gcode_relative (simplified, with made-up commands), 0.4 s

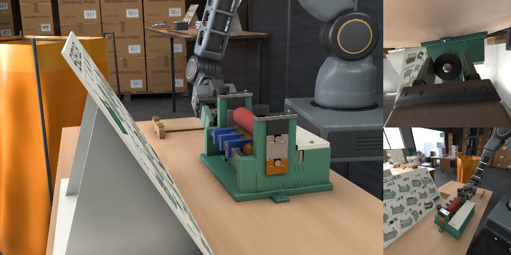R 370 124 57, -15 86 -49, -98 -17 -1, 54. Base. Camera 490 1069 297, -5 -97 -25, -100 6 -3

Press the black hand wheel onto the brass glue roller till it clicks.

G91 G1 X-0.1 Y1.6 Z-1.6 A0.0 B0.3 C0.2 S43.2
